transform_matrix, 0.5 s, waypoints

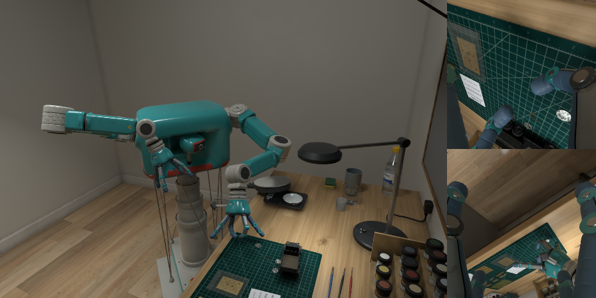R 383 -114 190, 21 32 -92, 50 77 39, 126, tips 0 -72 123, 72 0 123, 0 72 123, -72 0 123. L 620 43 51, 50 -22 -83, -86 -21 -47, 29, tips 0 21 111, 94 0 111, 0 -21 111, -95 0 109. Camera 1367 -229 666, -89 28 -35, 32 95 -5
right matrix: -0.838 0.503 0.212 0.383 0.546 0.773 0.323 -0.114 -0.001 0.386 -0.923 0.190; gripper: 0.126; thumb: 0.000 -0.072 0.123; index: 0.072 0.000 0.123; middle: 0.000 0.072 0.123; ring: -0.072 0.000 0.123
left matrix: 0.066 -0.861 0.504 0.620 -0.953 -0.205 -0.225 0.043 0.297 -0.465 -0.834 0.051; gripper: 0.029; thumb: 0.000 0.021 0.111; index: 0.094 0.000 0.111; middle: 0.000 -0.021 0.111; ring: -0.095 0.000 0.109

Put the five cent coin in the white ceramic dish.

right matrix: -0.838 0.503 0.212 0.383 0.546 0.773 0.323 -0.115 -0.001 0.386 -0.922 0.190
left matrix: 0.171 -0.985 0.014 0.622 -0.985 -0.171 -0.014 0.114 0.017 -0.012 -1.000 0.011; index: 0.097 0.000 0.108; ring: -0.097 0.000 0.108
